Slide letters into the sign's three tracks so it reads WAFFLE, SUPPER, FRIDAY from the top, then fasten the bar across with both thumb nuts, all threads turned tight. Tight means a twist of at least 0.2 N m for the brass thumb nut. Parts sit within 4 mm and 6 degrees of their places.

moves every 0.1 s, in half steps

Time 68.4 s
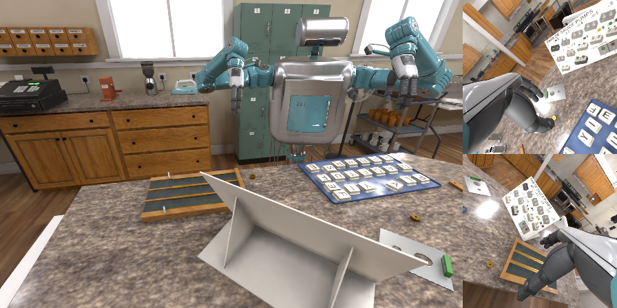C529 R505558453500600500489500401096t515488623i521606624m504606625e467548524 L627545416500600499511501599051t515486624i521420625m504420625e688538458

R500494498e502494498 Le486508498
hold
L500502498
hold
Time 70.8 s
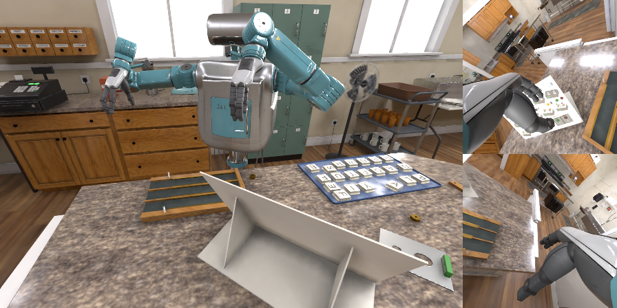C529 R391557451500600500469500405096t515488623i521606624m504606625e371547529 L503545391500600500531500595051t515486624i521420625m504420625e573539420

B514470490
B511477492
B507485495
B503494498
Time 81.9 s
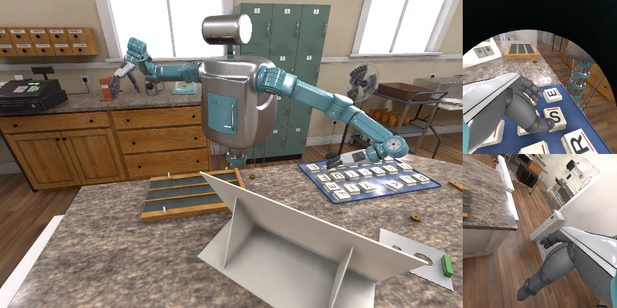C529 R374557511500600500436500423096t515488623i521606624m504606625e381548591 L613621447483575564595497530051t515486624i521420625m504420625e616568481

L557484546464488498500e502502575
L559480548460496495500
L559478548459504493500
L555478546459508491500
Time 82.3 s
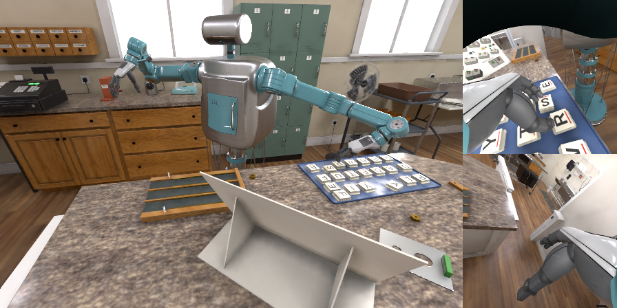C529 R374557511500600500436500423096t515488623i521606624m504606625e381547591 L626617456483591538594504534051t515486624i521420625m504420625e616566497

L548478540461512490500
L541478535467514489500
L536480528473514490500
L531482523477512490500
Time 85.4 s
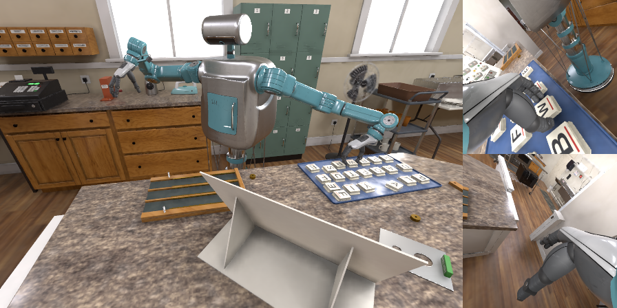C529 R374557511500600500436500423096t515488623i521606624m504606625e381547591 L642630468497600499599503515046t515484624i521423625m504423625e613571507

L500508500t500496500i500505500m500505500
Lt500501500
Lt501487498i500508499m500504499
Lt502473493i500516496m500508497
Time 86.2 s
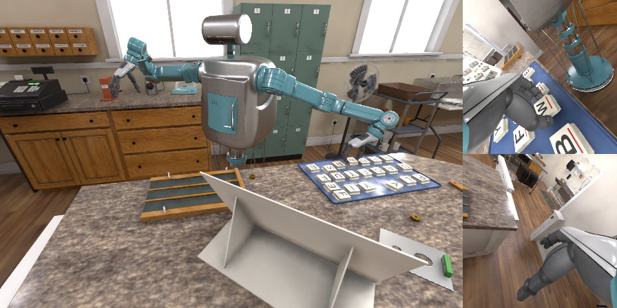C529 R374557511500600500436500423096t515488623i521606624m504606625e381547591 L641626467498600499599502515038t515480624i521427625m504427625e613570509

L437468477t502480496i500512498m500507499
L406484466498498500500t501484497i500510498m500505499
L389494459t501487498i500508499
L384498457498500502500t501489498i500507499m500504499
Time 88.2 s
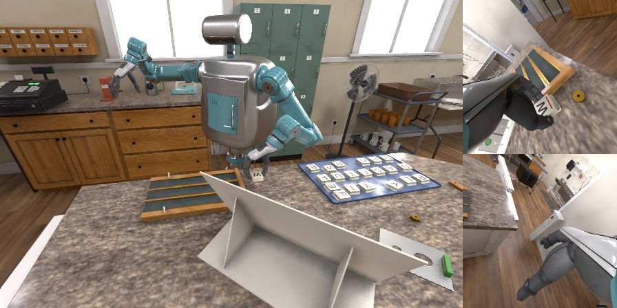C529 R374557511500600500436500423096t515488623i521606624m504606625e381547591 L524619426500600494599501516040t515481624i521426625m504426625e589602475

L382500454e424520406
L382500454e413516415
L382500454498500502500e403512423
L380500454496500499500e397506434
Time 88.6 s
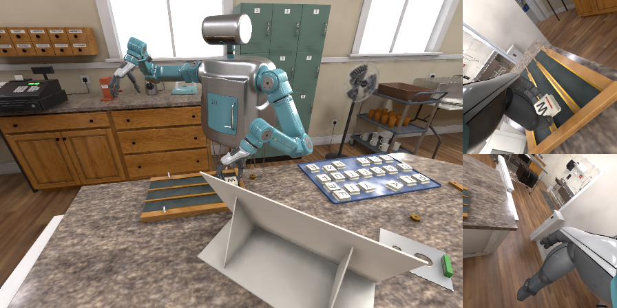C529 R374557510500600500436500423096t515488623i521606624m504606625e381548591 L495619415499600492599502517040t515481624i521426625m504426625e571605456

L380500454496500499500e392500444
L382500454e392494454
L382500454498500502500
L380500454496500501500
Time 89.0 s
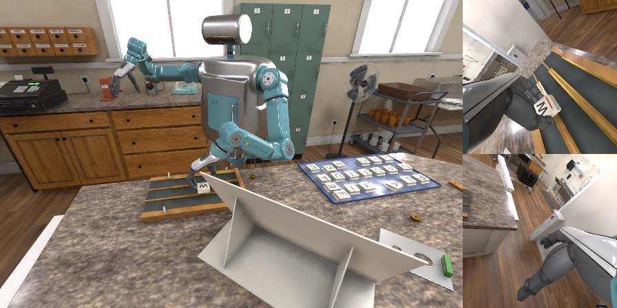C529 R374557511500600500436500423096t515488623i521606624m504606625e381547591 L470619406500600491599502517040t515481624i521426625m504426625e547604446

L380500454
L382502454496498499500
L382502454
L385500457496500501500e409438473
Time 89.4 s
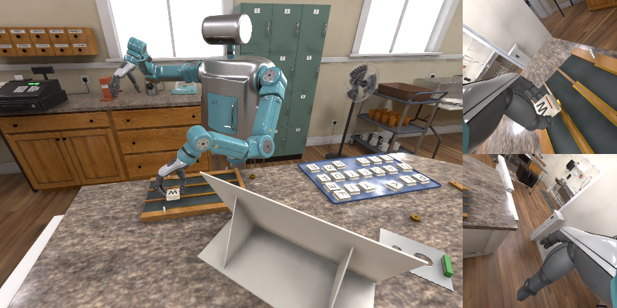C529 R374557511500600500436500423096t515488623i521606624m504606625e381547591 L444619397500599490598502518040t515481624i521426625m504426625e524595440

L408500467e434438471
L439502474496500499500e457450477
L470502485e478472488
hold
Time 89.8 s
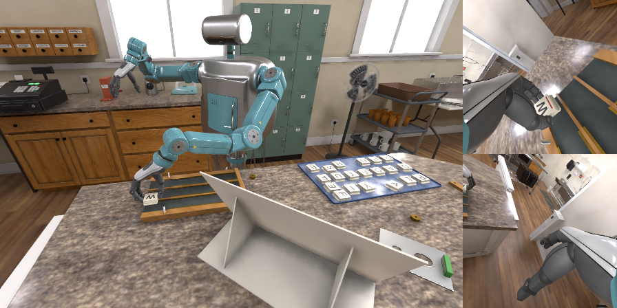C529 R374557511500600500436500423096t515488623i521606624m504606625e381548591 L429619392500599488599502517040t515481624i521426625m504426625e513584435

hold
hold
hold
hold
Lt500488498i501507499m500504499
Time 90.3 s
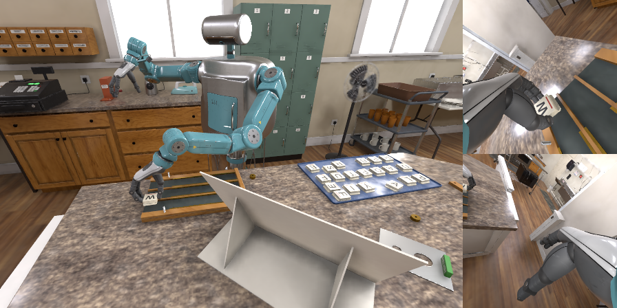C529 R374557510500600500436500423096t515488623i521606624m504606625e381548591 L429619392500599488598502517040t515481624i521426625m504426625e514584435

hold
hold
L499516496
L499532494
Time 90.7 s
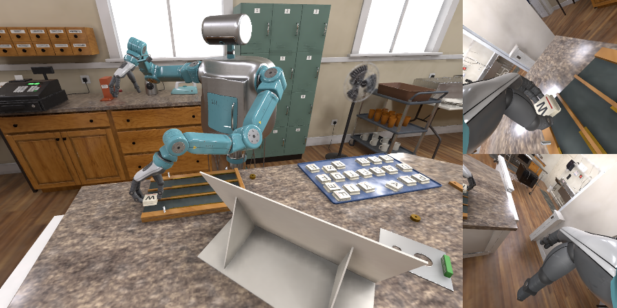C529 R374557511500600500436500423096t515488623i521606624m504606625e381547591 L429620391500599488598502517040t515481624i522426626m504426625e513584435

L501532496498502498500
L502524500
L501514508500500500500
L502508512502500500500
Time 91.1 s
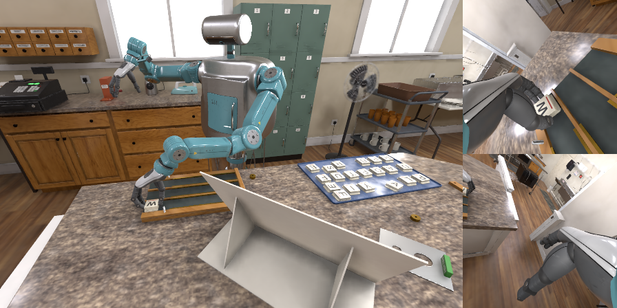C529 R374557511500600500436500423096t515488623i521606624m504606625e381548591 L430626391501599487599501517040t515481624i522426626m504426625e514586436

L507506507512500502500
L514508500522500504500
L520508499518500503500
L526506502510500502500
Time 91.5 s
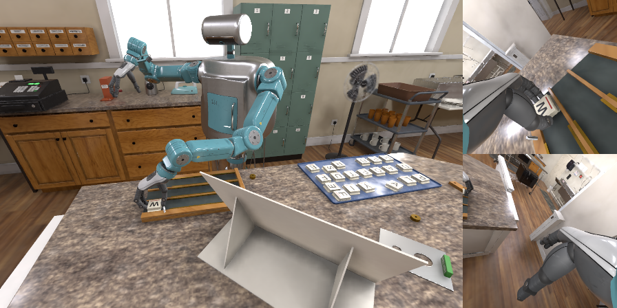C529 R374557510500600500436500423096t515488623i521606624m504606625e381547591 L431627392499600497599502517040t514481624i522426626m504426625e515586436

L534504504
L540502505t501492499i499505499m500503499
L545502507502500498500t500497500i500502500m500501500
L545502509503498496500t500501500i500499500m500499500
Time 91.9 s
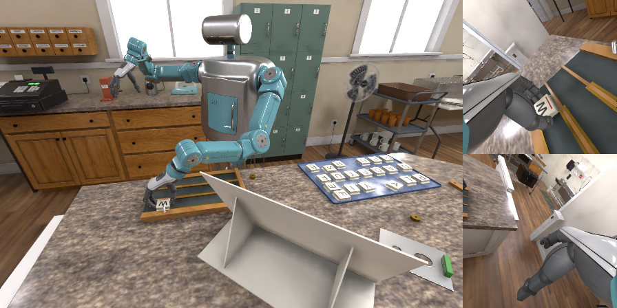C529 R374557511500600500436500423096t515488623i521606624m504606625e381548591 L440627393499600499599502517040t514481624i521426626m504426625e522590436

L541502509t500501500i500499500m500499500
L536500506t500502500i500498500m500498500
L526498504t500502500i500498500m500498500
L516498503t500504500i500496500m500496500
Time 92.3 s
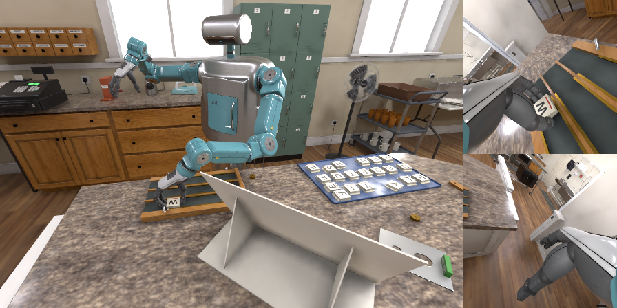C529 R374557511500600500436500423096t515488623i521606624m504606625e381548591 L448627395500600500598500518045t514483624i521424626m504423626e529593436

L508498501
Lt501502500
Lt501500500
hold
L500498500t501500500i500499500
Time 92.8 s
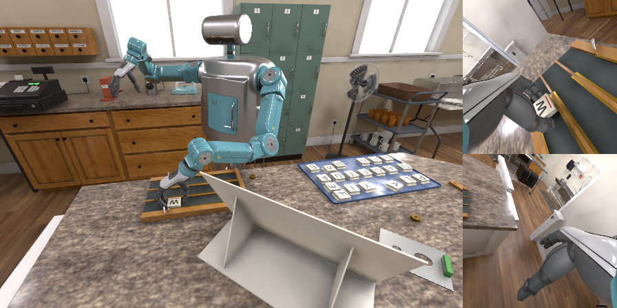C529 R374557511500600500436500423096t515488623i521606624m504606625e381548591 L449627395500600500598500518051t515486624i521421626m504420626e530593436

L500488500
L504474501
L520464503500496500500
L544464505500488500500
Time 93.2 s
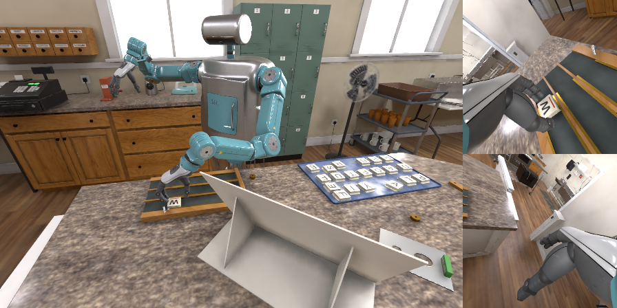C529 R374557510500600500436500423096t515488623i521606624m504606625e381547591 L452621395500600500598500520051t515486624i521420626m504420626e532593435

L581478511500478500500
L611494516500472500500
L623502518500468500500
L627504519502468500500
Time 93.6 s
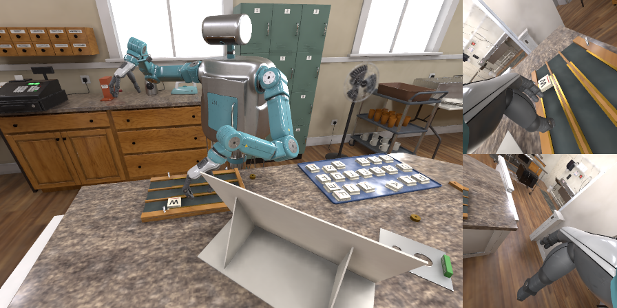C529 R374557510500600500436500423096t515488623i521606624m504606625e381548591 L472619398499600499593501538051t515486624i521420626m504420626e551598439

L627504519502468498500
L627502517500468498500
L627502517500466498500e599500563
L627504519500466498500e592498572
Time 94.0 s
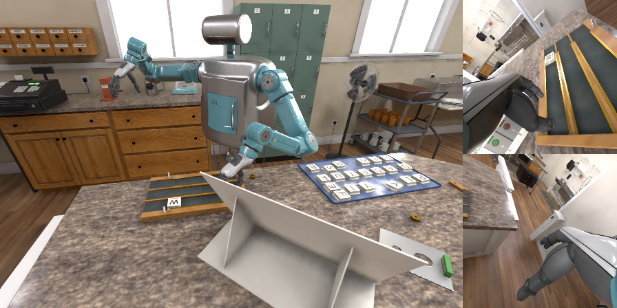C529 R374557510500600500436500423096t515488623i521606624m504606625e381547591 L502619402499600499579501562051t515486624i521420626m504420626e575599450

L627504519500468498500e584494579
L627504517502468500500e575492585
L627504517502466500500e562492593
L627504517500466498500e549492597
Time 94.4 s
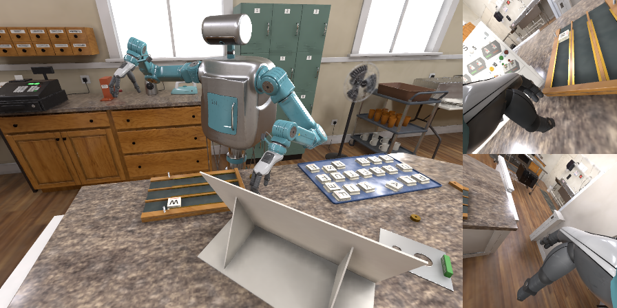C529 R374557510500600500436500423096t515488623i521606624m504606625e381547591 L529620405499600499562501579051t515486624i521420626m504420626e591598469

L629504517500466498500e537492597
L629504517500466498500e527492596
L629504517500466498500
L629504517500466498500
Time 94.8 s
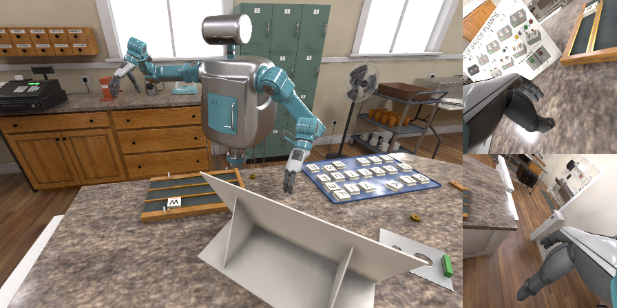C529 R374557511500600500436500423096t515488623i521606624m504606625e381548591 L556620409499600499541501591051t515486624i521420626m504420626e598596489

L629506519500466498500
L629504519500466498500
L629504519500466498500
L627504517500468500500
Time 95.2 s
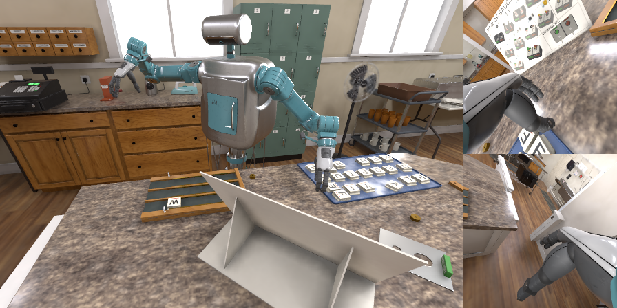C529 R374557511500600500436500423096t515488623i521606624m504606625e381548591 L584621412500600499517501599051t515486624i521420626m504420626e599593504

L627502517500468500500
L627502519500466498500
L625504518500466498500
L625504518500468498500
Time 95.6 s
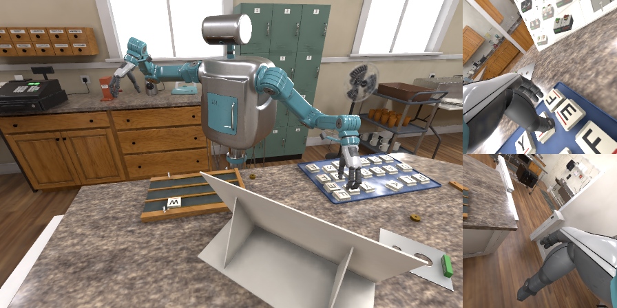C529 R374557511500600500436500423096t515488623i521606624m504606625e381548591 L611621416500600499493501600051t515486624i521420626m504420626e600590509

L625502516500468498500
L625500516498466500500
L625502516498466500500
L627502519500468498500
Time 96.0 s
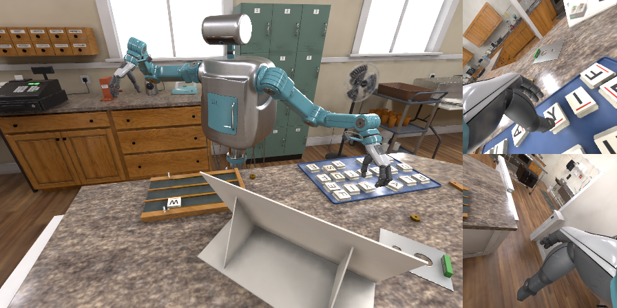C529 R374557511500600500436500423096t515488623i521606624m504606625e381548591 L639622420500600498468502595051t515486624i521420626m504420626e603587508

L625502516500468498500
L621502516500468498500
L597502514500474498500
L565500509498482498500
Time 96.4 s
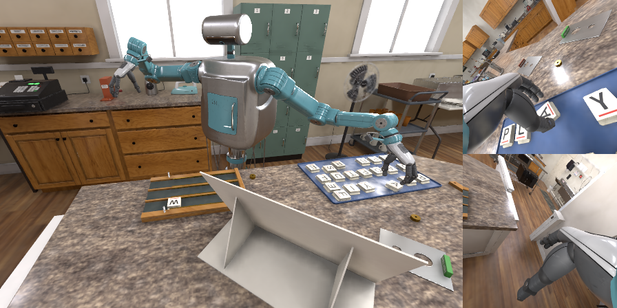C529 R374557510500600500436500423096t515488623i521606624m504606625e381548591 L662622423500600498450501586051t515486624i521420626m504420626e607583502

L532500503
L510500500500496498500
hold
hold
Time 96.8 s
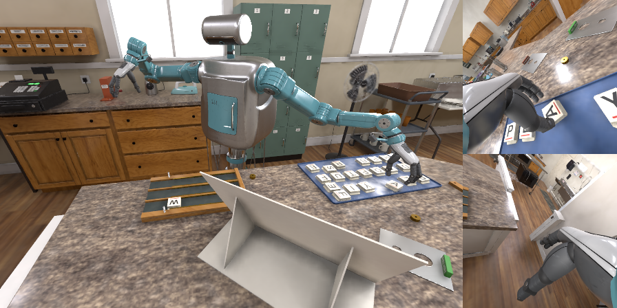C529 R374557511500600500436500423096t515488623i521606624m504606625e381548591 L664622423501600498447502585051t515486624i521420626m504420626e608582501

hold
hold
hold
L500514500
L500526500500502500500
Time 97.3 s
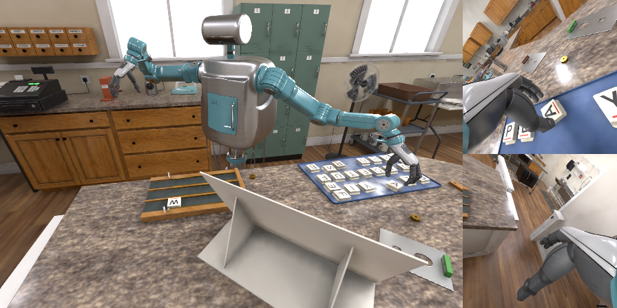C529 R374557511500600500436500423096t515488623i521606624m504606625e381548591 L664623423501600498447502585051t515486624i521420626m504420626e608583500

L500532500
L500530500t500497500i500503500m500503500
L500524500t500495500i500505500m500505500
L500516500i500505500m500505500
